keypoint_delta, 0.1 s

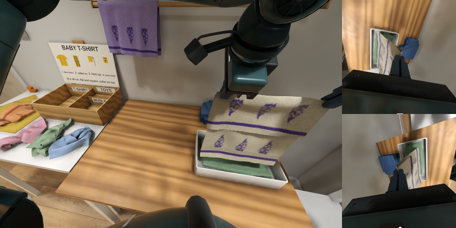R 347 160 235, 8 88 46, -15 47 -87, 2. L 129 161 272, 8 88 47, 15 -48 86, 2. Base. Head 10 40. Camera 1300, 0 64 77, 100 0 0

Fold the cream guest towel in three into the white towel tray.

R508505499499504493501499500 L507506500499504493501499500 B500500500
